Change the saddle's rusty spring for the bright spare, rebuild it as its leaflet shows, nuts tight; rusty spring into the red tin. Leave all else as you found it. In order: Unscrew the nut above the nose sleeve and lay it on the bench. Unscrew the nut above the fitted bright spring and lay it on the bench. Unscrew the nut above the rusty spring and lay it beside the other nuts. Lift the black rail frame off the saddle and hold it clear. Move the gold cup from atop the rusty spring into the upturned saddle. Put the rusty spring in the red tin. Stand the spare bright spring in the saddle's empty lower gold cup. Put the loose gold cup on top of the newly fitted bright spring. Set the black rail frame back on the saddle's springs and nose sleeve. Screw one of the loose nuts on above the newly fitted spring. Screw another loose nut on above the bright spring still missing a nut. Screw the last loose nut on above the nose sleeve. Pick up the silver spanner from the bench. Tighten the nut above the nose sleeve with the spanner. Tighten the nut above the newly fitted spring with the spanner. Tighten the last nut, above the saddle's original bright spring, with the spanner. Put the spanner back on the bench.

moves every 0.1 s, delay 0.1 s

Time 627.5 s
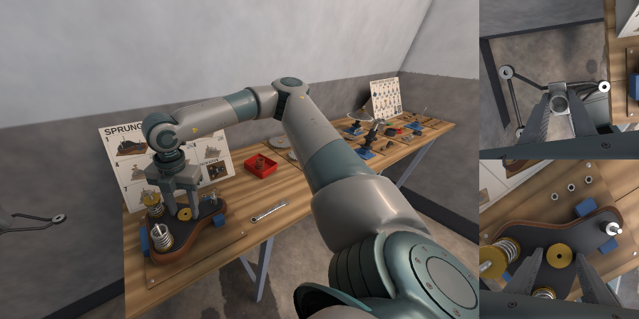C535 R458608332500600500598500481058e533533372 L374578301500600500586500550030e350527222 E462535

R501502499
hold
hold
R501500500500500500460
R501499500500500500460
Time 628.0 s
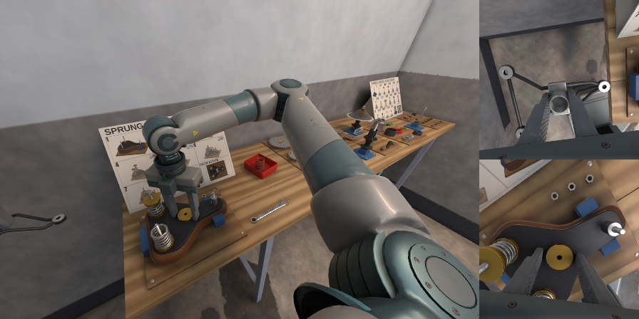C535 R458608332500600500598500481045e533534372 L374578301500600500586500550030e350527222 E462535

R501499500500500500460
R501499499500500500490
R501499499500500500490
R501499499500500500490
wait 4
R500493499
R500485498
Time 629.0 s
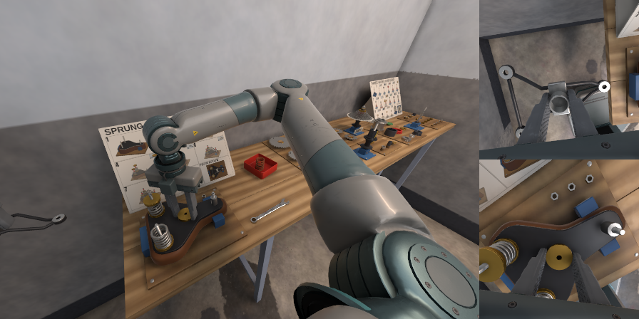C535 R458608332500600500598500481044e533533372 L374578301500600500586500550030e350527222 E462535

R499469495
R497456490e495473492
R493449481e489466489
R490451471
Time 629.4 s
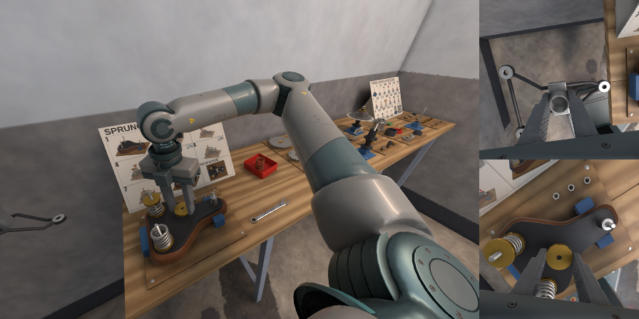C535 R457596330500600500598500481044e532526370 L374578301500600500586500550030e349527222 E462535

R485460460
R482471453
R484486456500500500500
R488498465
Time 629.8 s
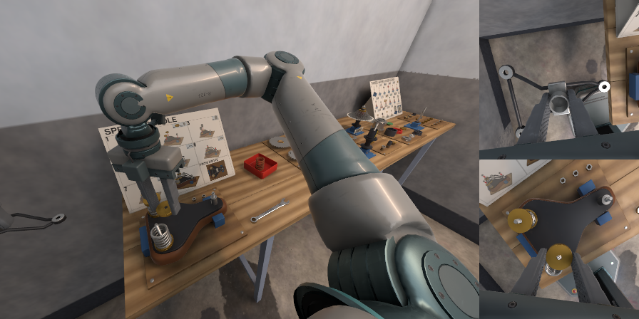C534 R451585316500600501598500481044e521516365 L374578301500600500586500550030e350527222 E462535

R494507479
R498511490
R500509496
R501505499
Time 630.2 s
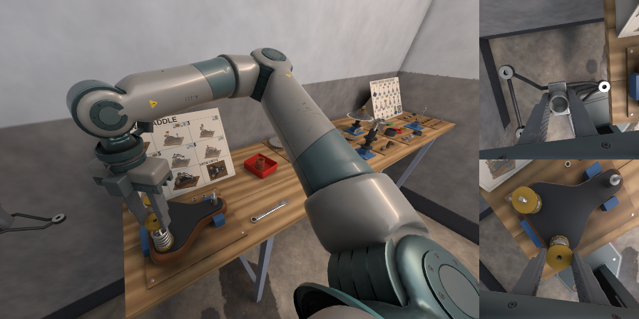C535 R449588311500600500598500481044e516517364 L374578301500600500586500550030e350527222 E462535

hold
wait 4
R502499500
hold
hold
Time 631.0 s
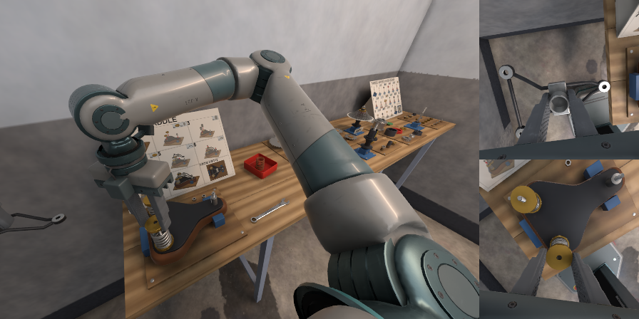C534 R450589311500600500598500481044e516517364 L374578301500600500586500550030e350527222 E462535

hold
R501500499
R501501498
R501503498
R501505499
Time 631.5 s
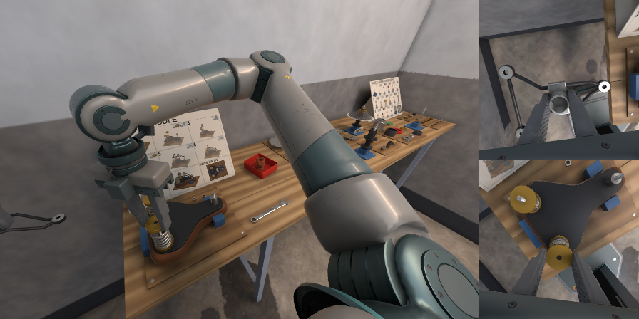C534 R450589311500600500598500481044e515517364 L374578301500600500586500550030e350527222 E462535

R502506500
R502507500e500503501
R502507499
R502506499
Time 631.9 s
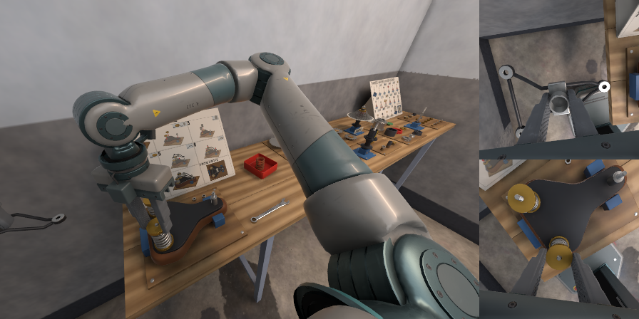C534 R450592311500600500598500481044e515518364 L374578301500600500586500550030e350527222 E462535

R502506499
R502506500
R502506500
R502505500
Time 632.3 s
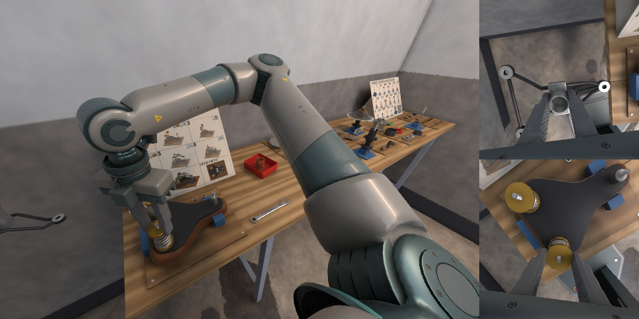C534 R450594311500600500598500481044e515519364 L374578301500600500586500550030e350527222 E462535

R502505499
R502506499
hold
hold
